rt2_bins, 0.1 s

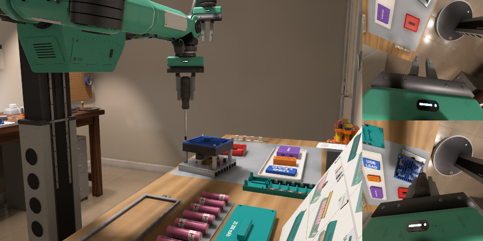R 466 21 237, -1 1 -100, -91 -41 1, 29. L 414 341 442, 0 -1 -100, -96 -27 0, 18. Base. Camera 877 -852 309, -43 89 -15, 90 44 -1

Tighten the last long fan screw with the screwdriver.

0 128 128 128 128 128 83 255 128 128 128 128 128 128 214 128 128 128
